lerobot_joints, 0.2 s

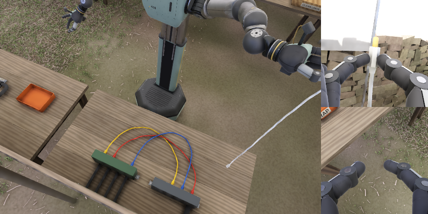R joints 104 118 -114 131 -47 -43 -150, 399 -582 1108, 58 -41 -71, -57 -82 1, 25, tips 0 -22 145, 23 102 129, 0 21 147, -23 101 131. L joints 139 45 -129 43 -30 -53 -158, 656 773 1758, 33 92 23, 93 -36 8, 8, tips 0 12 145, 23 -83 144, 0 -13 146, -23 -77 145. Torso joints 891. Base. Camera 1177 527 2148, -46 -20 -86, -49 87 6
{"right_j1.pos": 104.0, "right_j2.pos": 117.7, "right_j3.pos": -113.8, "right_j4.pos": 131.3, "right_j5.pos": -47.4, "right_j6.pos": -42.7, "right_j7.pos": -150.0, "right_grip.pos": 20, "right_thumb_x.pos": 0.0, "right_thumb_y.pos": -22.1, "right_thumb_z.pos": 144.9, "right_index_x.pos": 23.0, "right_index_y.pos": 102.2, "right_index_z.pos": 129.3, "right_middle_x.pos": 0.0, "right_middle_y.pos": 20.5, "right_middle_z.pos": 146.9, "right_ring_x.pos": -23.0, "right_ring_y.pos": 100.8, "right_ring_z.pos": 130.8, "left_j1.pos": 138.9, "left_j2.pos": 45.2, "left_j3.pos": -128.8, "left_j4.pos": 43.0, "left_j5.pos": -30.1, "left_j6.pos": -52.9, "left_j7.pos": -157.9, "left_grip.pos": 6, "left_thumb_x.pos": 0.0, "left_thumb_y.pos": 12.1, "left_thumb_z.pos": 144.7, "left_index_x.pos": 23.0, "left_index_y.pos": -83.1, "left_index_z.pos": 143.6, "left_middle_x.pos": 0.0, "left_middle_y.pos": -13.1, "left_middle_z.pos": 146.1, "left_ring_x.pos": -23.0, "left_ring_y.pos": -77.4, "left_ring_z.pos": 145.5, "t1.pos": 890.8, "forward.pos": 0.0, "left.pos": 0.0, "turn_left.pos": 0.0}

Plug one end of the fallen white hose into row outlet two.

{"right_j1.pos": 104.0, "right_j2.pos": 117.8, "right_j3.pos": -113.8, "right_j4.pos": 131.4, "right_j5.pos": -47.4, "right_j6.pos": -42.7, "right_j7.pos": -150.0, "right_grip.pos": 20, "right_thumb_x.pos": 0.0, "right_thumb_y.pos": -22.0, "right_thumb_z.pos": 144.9, "right_index_x.pos": 23.0, "right_index_y.pos": 102.5, "right_index_z.pos": 129.4, "right_middle_x.pos": 0.0, "right_middle_y.pos": 20.4, "right_middle_z.pos": 147.0, "right_ring_x.pos": -23.0, "right_ring_y.pos": 103.8, "right_ring_z.pos": 127.8, "left_j1.pos": 135.2, "left_j2.pos": 44.3, "left_j3.pos": -128.5, "left_j4.pos": 39.7, "left_j5.pos": -26.8, "left_j6.pos": -48.4, "left_j7.pos": -157.4, "left_grip.pos": 0, "left_thumb_x.pos": 0.0, "left_thumb_y.pos": -11.0, "left_thumb_z.pos": 132.6, "left_index_x.pos": 23.0, "left_index_y.pos": -87.8, "left_index_z.pos": 139.8, "left_middle_x.pos": 0.0, "left_middle_y.pos": 24.7, "left_middle_z.pos": 122.1, "left_ring_x.pos": -23.0, "left_ring_y.pos": -77.3, "left_ring_z.pos": 145.5, "t1.pos": 890.8, "forward.pos": 0.0, "left.pos": 0.0, "turn_left.pos": 0.0}
